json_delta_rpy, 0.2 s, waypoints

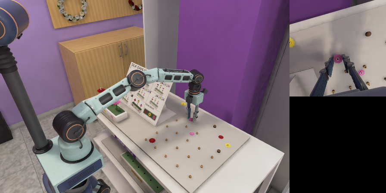R 705 -143 44, 0 0 -100, -4 -100 0, 35. Base. Camera -136 -698 819, 55 65 -53, 75 -66 -4

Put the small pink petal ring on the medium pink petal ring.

{"arm": {"position": {"x": -19.9, "y": 7.0, "z": 28.8}, "rotation": {"roll": 0.0, "pitch": 0.0, "yaw": 0.2}, "grip": 0.22}, "base": {"forward": 0.0, "left": 0.1, "turn_left": 0.0}}
